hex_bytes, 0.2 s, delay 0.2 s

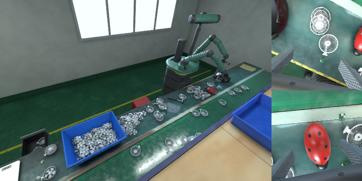R 1175 1044 1370, 0 100 0, -78 0 -63, 110. L 1264 927 1582, 0 100 0, -71 0 -70, 110. Base. Camera 1432, 2 64 77, 100 -4 0

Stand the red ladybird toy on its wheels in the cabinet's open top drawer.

84E8059257FB81280F14E800800800800800800000800800800
